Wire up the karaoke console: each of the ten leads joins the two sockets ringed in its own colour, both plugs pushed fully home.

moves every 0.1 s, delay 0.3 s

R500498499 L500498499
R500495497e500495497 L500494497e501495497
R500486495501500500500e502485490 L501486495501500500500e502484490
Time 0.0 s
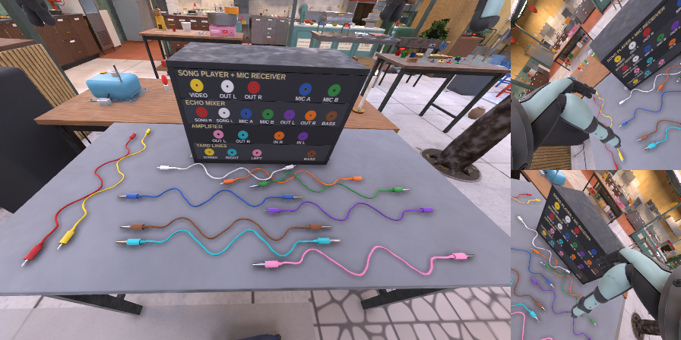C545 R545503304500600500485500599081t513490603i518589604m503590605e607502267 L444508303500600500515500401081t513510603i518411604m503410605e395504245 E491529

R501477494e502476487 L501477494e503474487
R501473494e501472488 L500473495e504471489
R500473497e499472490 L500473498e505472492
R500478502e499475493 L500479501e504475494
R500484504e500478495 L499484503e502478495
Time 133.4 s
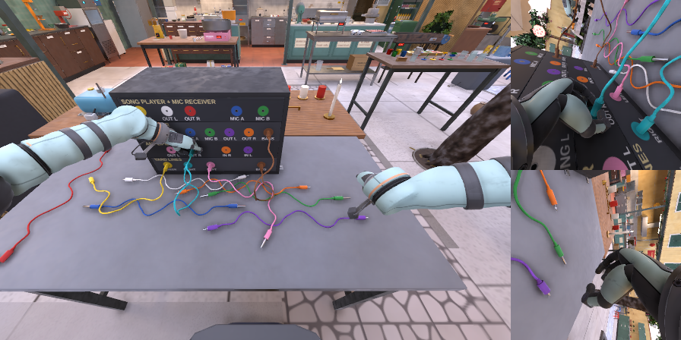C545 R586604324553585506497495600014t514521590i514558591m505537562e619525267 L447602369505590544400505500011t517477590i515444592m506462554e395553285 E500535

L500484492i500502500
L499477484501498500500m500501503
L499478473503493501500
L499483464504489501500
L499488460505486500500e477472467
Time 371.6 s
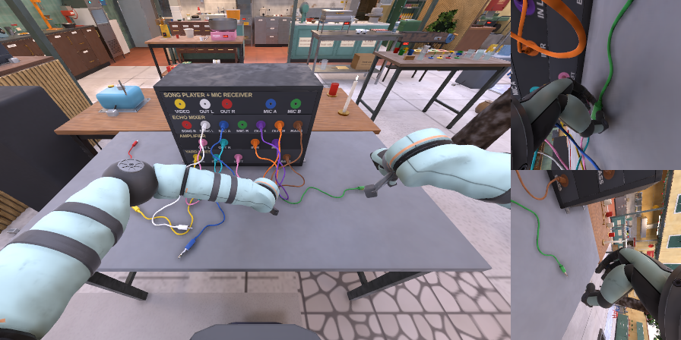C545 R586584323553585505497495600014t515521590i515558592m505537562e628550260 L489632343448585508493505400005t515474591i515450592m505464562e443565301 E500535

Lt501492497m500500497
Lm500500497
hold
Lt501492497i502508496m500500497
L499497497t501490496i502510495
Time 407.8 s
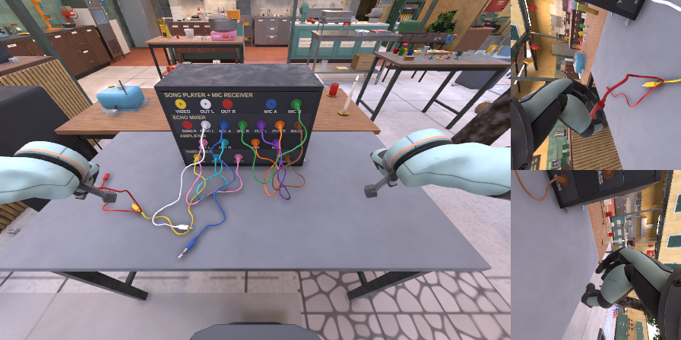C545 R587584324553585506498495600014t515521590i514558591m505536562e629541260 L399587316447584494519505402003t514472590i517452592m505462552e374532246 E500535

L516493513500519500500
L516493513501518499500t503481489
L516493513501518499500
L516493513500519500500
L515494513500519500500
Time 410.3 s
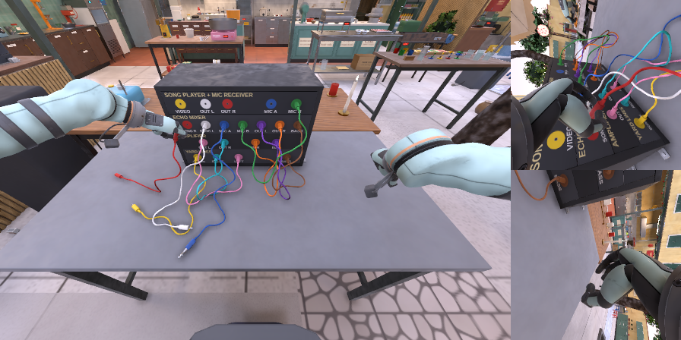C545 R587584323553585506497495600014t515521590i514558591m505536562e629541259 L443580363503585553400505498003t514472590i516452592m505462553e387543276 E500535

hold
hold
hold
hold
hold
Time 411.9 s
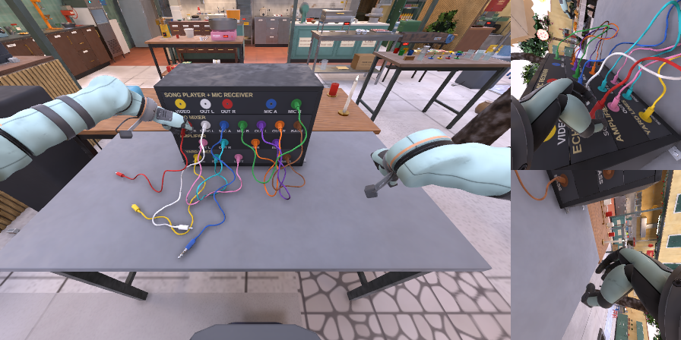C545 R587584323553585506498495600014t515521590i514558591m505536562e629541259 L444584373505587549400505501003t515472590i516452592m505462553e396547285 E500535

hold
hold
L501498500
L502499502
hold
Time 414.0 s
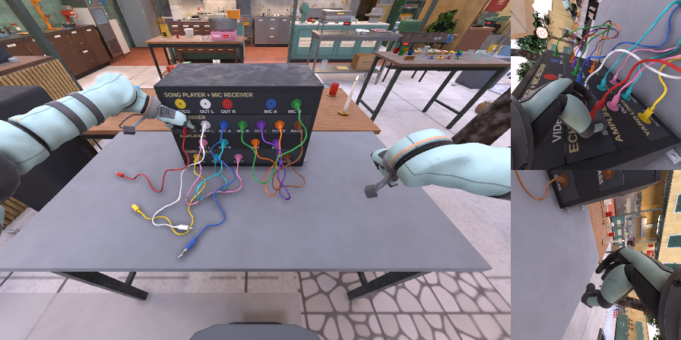C545 R587584323553585506498495600014t515521590i514558591m505536562e629541259 L445585376505590544400506501003t516472590i515452592m505462553e401547288 E500535

L499496501504499500500e500509501
L499495499506499500500i502513491e495506497
L499494499507500500500
L499495499506500500500
L499495499
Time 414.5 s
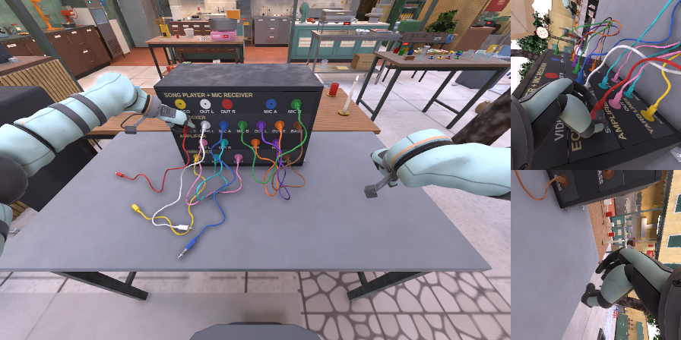C545 R587584323553585506497495600014t515521590i514558591m505536562e628541259 L445584377505588547400506500003t516473591i516452592m505462553e401550289 E500535

hold
hold
hold
L500498500
L500498501t502481490i503518486m500501500
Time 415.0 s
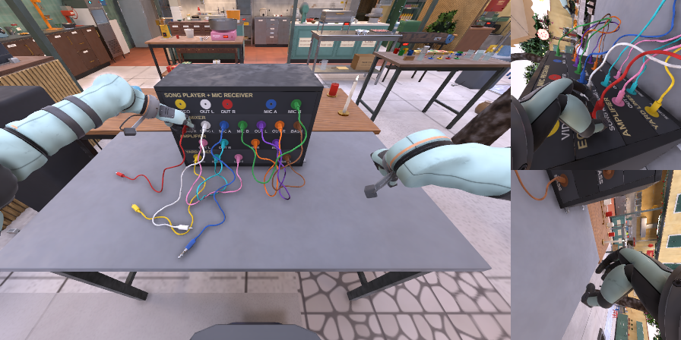C545 R587584323553585506498495600014t515521590i514558591m505536562e628541259 L444583377505585553400505501004t516473591i517452592m505462553e398550287 E500535

L500498502t503477485i504521481
L499498504t503476485i504522481
L499498504
L498497504
L497497504
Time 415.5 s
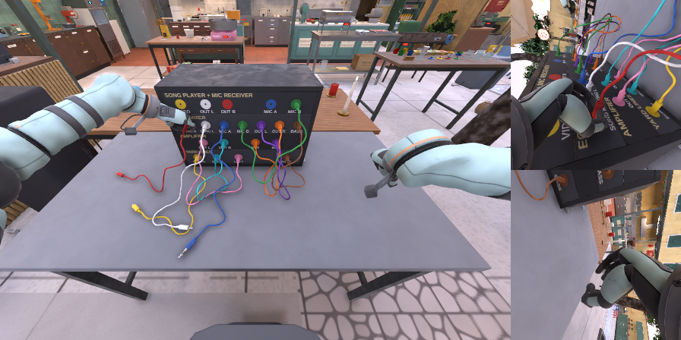C545 R587584323553585506498495600014t515521590i514558591m505536562e628541259 L445583378505585553400506501003t516473591i516452592m505462553e399550288 E500535

L497498505
L497499506
L497499506
L497499507
L497500507
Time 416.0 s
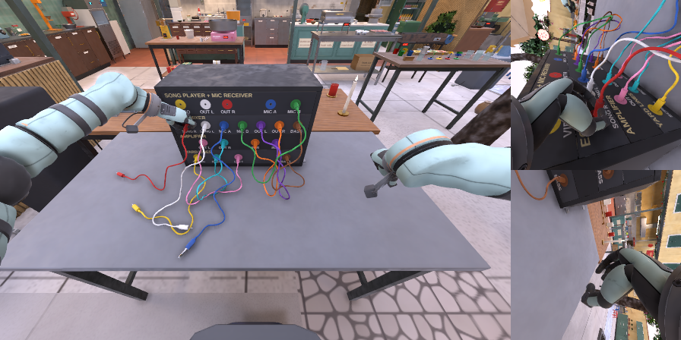C545 R587584324553585506498495600014t515521590i514558591m505536562e628541260 L444582381505585553400505501003t520472591i516452592m505463553e401551290 E500535

L497500507t496477485i505523480
L497500507
Lt497476483i505523482
L497500507
hold
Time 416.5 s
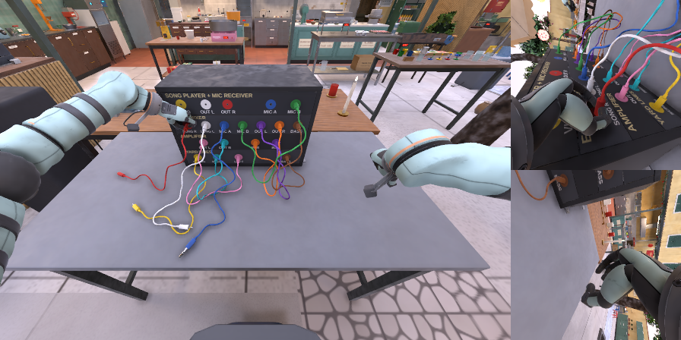C545 R587584324553585506498495600014t515521590i514558591m505536562e628541261 L444582383505585553400505502002t521472591i516452592m505463553e404551292 E500535

hold
L498500502t497481489i503519488
L498500498t499493497i501507497
L499500498t500501500i500500499
L499500498t500502500i500499499
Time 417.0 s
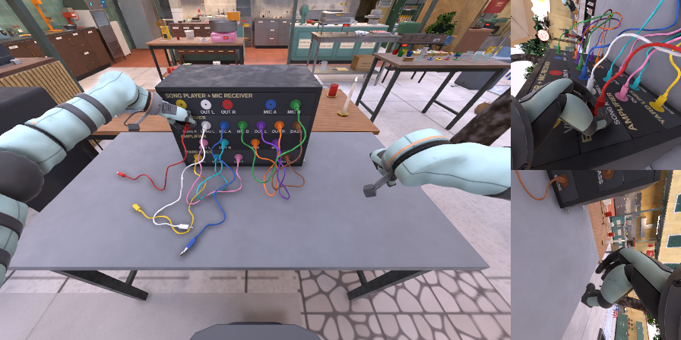C545 R587584324553585506498495600014t515521590i514558591m505536562e628541261 L444582383505584553400505502002t522472591i516451592m505463553e404551293 E500535

Lt500502500i500498500
Lt500502500i500498500
Lt499506500i500493500m500500501
Lt495508500i498491499m500501505
Lt494505500i499494499m500500505
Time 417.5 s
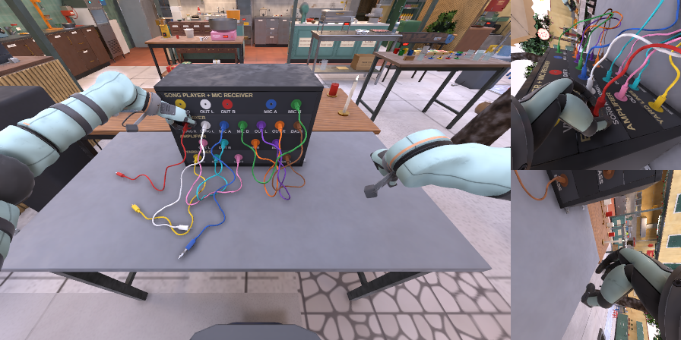C545 R587584323553585506498495600014t515521590i514558591m505536562e628541259 L444582381505585553400506501006t522474591i516449592m505463553e402551290 E500535

Lt495501500m500500505
L500498495t496497499i500503499m500500506
L500499489t498490497i501510497m500500503
L500500484t499497500i500501500m500500503
L500499483t500491497i501507497m499500500
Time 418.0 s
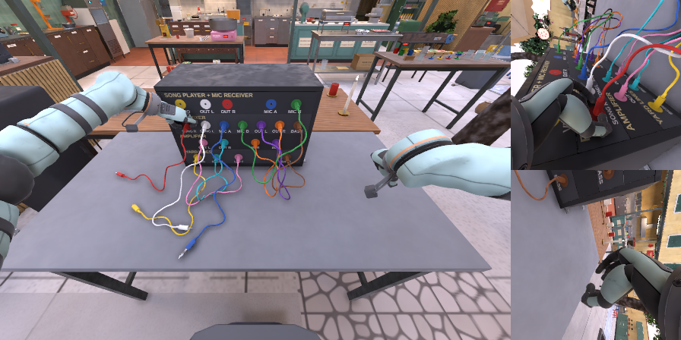C545 R587584323553585506498495600014t515521590i514558591m505536562e628541259 L444582381505585553400506500015t516480591i515442591m505463558e402551290 E500535

L499499486t500503502i500497502m500500501
Lt500500499i500503500
L501499498t500505502i499496502m500500501
Lt500501501i500501501
Lt500497501i500504501
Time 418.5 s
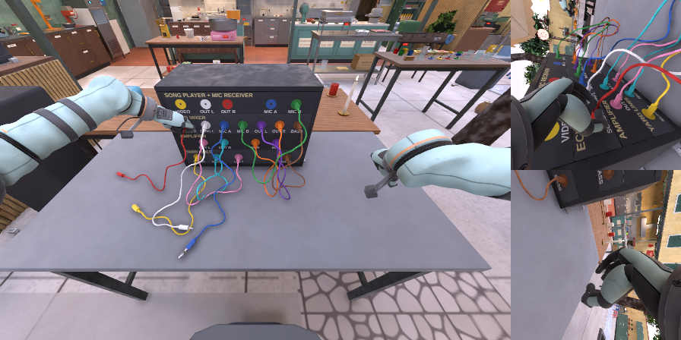C545 R587584323553585506498495600014t515521590i514558591m505536562e629541259 L444583374505585553400505500005t515473589i515447590m505463561e396550285 E500535

Li500504500
Lt500496500i500505500
Lt500497500
Li500503500
Lt500497500
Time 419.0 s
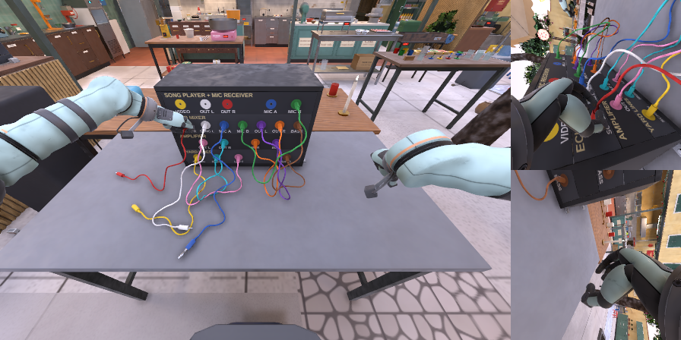C545 R587584323553585506498495600014t515521590i514558591m505536562e628541259 L444583374505585553400506500003t515472591i515450592m505463562e395550285 E500535

Lt500500499i500502499
Lt501494496i502507496m500500498
L499498500t501490494i502511493m500500497
L499499502t501491495i502510494
L500499503t501492496i501509495m500500497
L500499504i500508496
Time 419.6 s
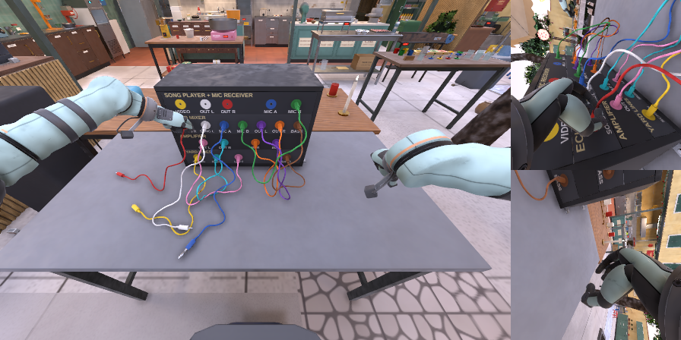C545 R587584323553585506498495600014t515521590i514558591m505536562e628541259 L444583374505585553400506500000t515469590i516454591m505463561e395550285 E500535

L499499506t500493497m500500497
L499500507i501507497
L498500508t500494498m500500497
L498500508
L498500509m500500498
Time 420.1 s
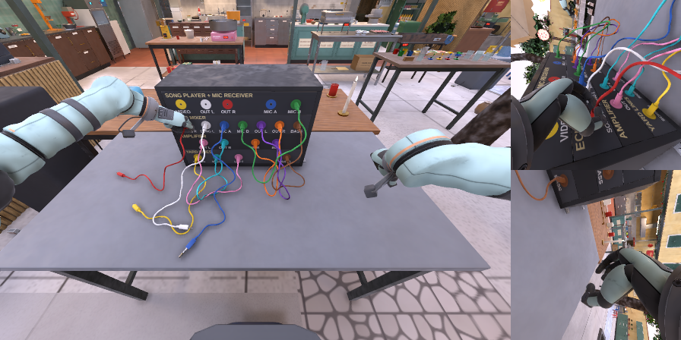C545 R587584324553585506498495600014t515521590i514558591m505536562e628541260 L444583376505585553400506501000t516468588i516455591m505463557e397551287 E500535

Lm500499498
Lt500493497i502508496
Lt500492497i502509496
L497499507
L498498502t499495499i501505498m500500501
L499497496t498504501i499496500m500501504
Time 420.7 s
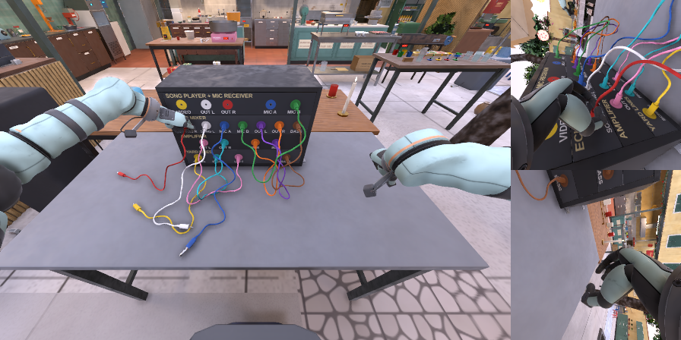C545 R587584325553585506498495600014t515521590i514558591m505536562e628542262 L444584378505585553400505501000t516468588i516455590m505463553e398552289 E500535

L499497495t498510504i499489501m500500506
Lt498511502i498487501m500502507
Li498490501m500500505
Lt499504500i499496500m500500504
Lt500501500
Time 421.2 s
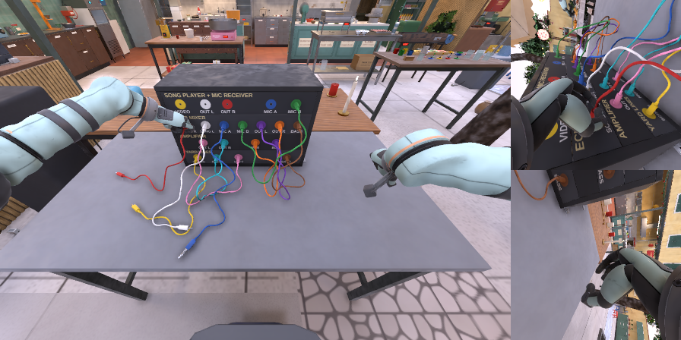C545 R587584324553585505498495600014t515521590i514558591m505536562e628541259 L444584375505585553400505500002t515471589i516451590m505463557e396551285 E500535

hold
hold
hold
hold
hold
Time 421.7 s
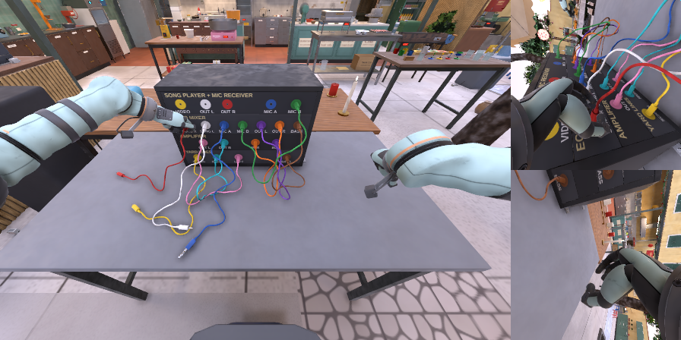C545 R587584323553585506498495600014t515521590i514558591m505536562e628541259 L444583375505585553400506500014t514479591i514442591m505463562e396551285 E500535

L500488492e497491497
L500479484500499500500
L499477474500495500500
L499482465500491500500
L499487460500487500500
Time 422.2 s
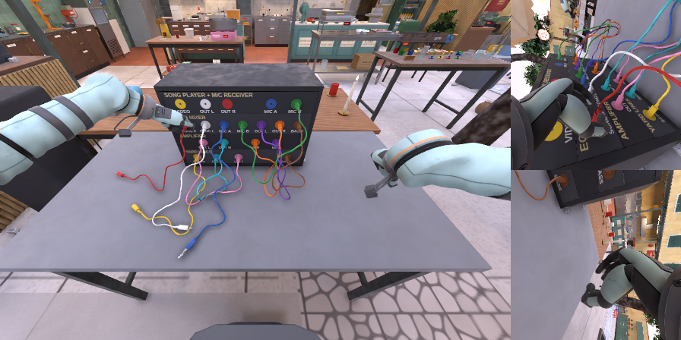C545 R587584323553585505498495600014t515521590i514558591m505536562e628541259 L444580372505585553400506500014t514479591i514442591m505463563e395549284 E500535

L499492459500483500500
L497496465499482500500
L495499473499483500500
L493502481500483500500
L491504485500482500500
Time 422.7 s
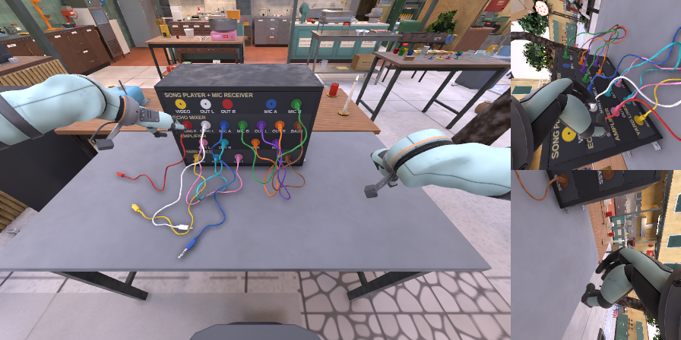C545 R587584323553585506498495600014t515521590i514558591m505536562e629541259 L443573354492584553403505476014t514479591i514442591m505463563e383539269 E500535

L490504486499482499500
L490503486499482499500
L490504487500482500500
L490504487500482500500
L490504487500483500500
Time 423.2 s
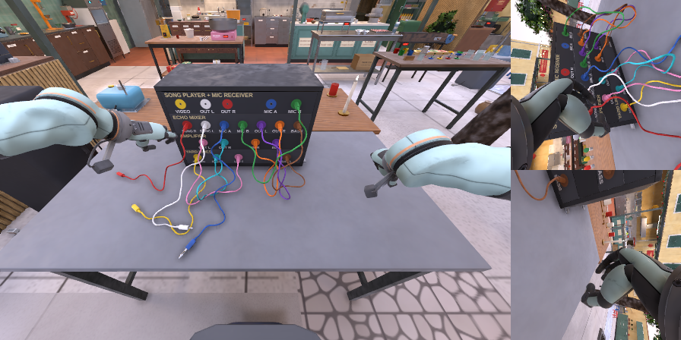C545 R587584323553585505498495600014t515521590i514558591m505536562e628541259 L437576344475585547416505446014t514479591i514442591m505463563e378534259 E500535

L490504487500482500500
L490504487499482500500
L490504487499482500500e502498503
L490504487500482500500e502497503
L489504487500482500500
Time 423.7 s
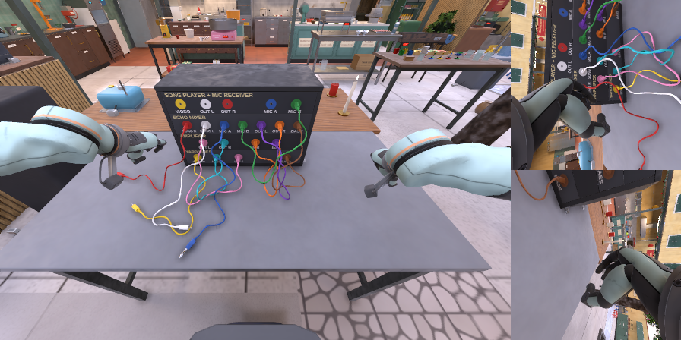C545 R587584324553585506498495600014t515521590i514558591m505536562e628541259 L431579337461585536439505421014t514479591i514442591m505463563e377533256 E500535

L489503487500482500500
L490504487500482500500
L490504487500482501500
L490504487500483501500
L492503489500486500500
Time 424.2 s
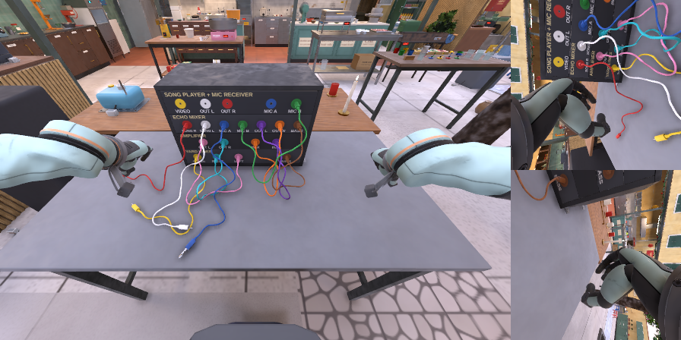C545 R587584323553585506498495600014t515521590i514558591m505536562e628541259 L425581330451585521469506405014t514479591i514442591m505463563e378532257 E500535

L493502492500489500500
L496500495500494500500
hold
hold
hold
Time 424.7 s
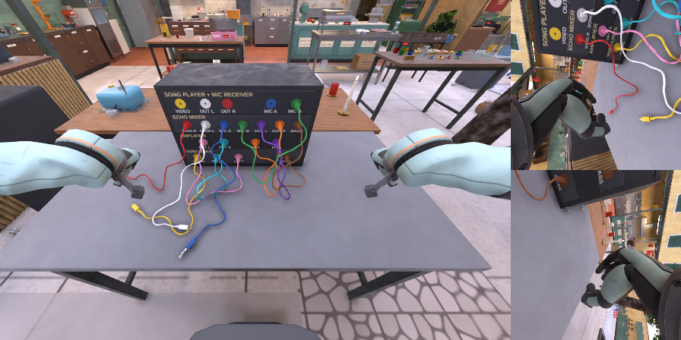C545 R587584323553585506498495600014t515521590i514558591m505536562e628541259 L420584324447585508495506400014t514479591i514442591m505463563e379533259 E500535

B502504500
B507515500
B514528500
B519539501
L492503502499499499500 B521543501
B519540501
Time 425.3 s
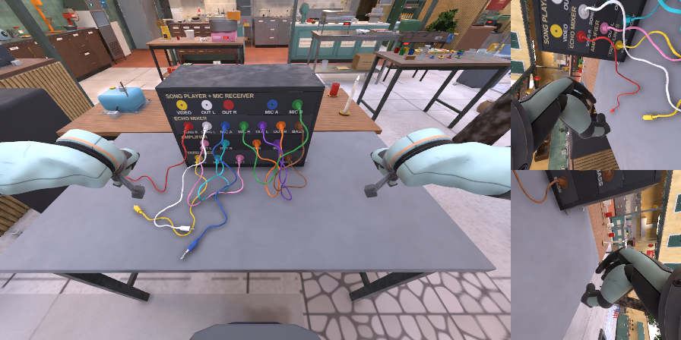C545 R586584324552585506498495600014t515521590i514558591m505536562e627541260 L419583325447584508495506400014t514479591i514442591m505463563e378533260 E500535

B514530500
B508516500
hold
L508495497
hold
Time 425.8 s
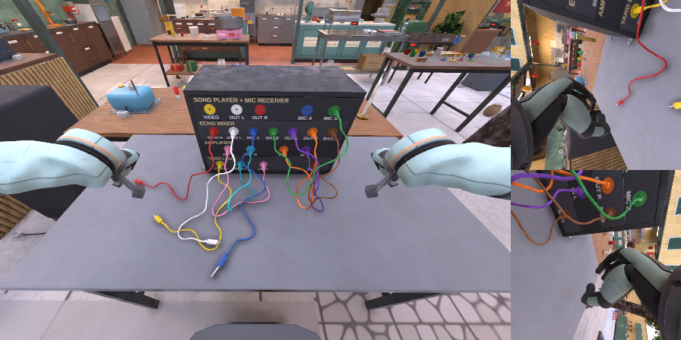C546 R588583323554584505498495600014t515521590i514558591m505536562e632540257 L421585323448585506496505400014t514479591i514442591m505463563e383532258 E500535

hold
hold
hold
hold
hold
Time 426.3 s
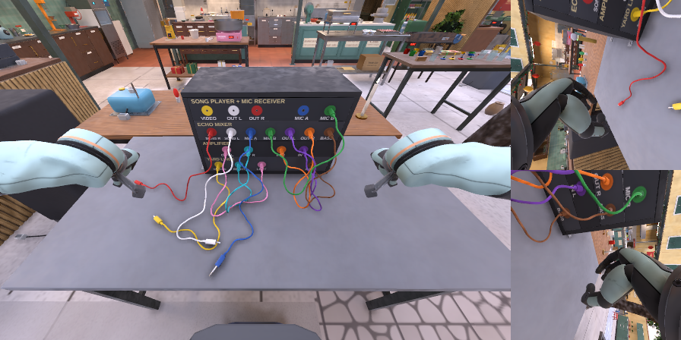C545 R587584324553585506497495600014t515521590i514558591m505536562e628541260 L420584324447585506496505400014t514479591i514442591m505463563e378532260 E500535

hold
L492506508500504500500
L482516518500508500500
L474522525500512500500
L470525529501514500500
